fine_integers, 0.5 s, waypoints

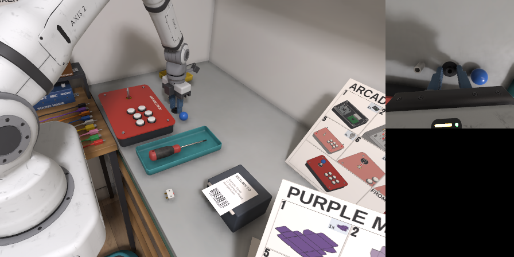R 527 355 15, 0 0 -100, 26 -97 0, 30. Base. Camera 184 -346 554, 40 66 -63, 88 -48 6
52717,35546,1511,-31112,-4114,-61,3001,0,0,0

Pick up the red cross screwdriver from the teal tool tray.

52659,35584,8254,-31109,-4111,-59,3000,-16,0,0
